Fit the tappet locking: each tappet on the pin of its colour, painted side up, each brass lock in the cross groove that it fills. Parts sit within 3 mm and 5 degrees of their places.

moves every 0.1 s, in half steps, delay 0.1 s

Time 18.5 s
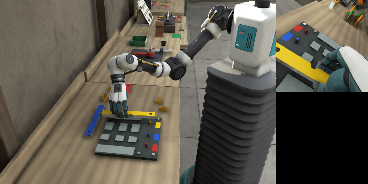C529 R482659487515599497493498400024t516528624i522567625m504567625r487566622l472566609e545631544

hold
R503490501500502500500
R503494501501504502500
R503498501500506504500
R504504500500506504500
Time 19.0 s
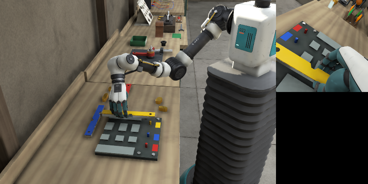C529 R482659487514599497491498400024t516528624i522567625m504567625r487566622l472566609e545631544

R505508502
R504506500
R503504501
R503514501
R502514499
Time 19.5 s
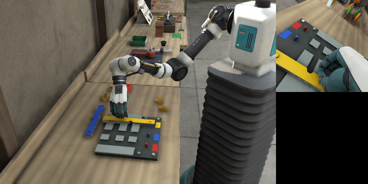C529 R482662488512599496489497401000t516550616i521557622m505558622r488562620l472566609e546633545

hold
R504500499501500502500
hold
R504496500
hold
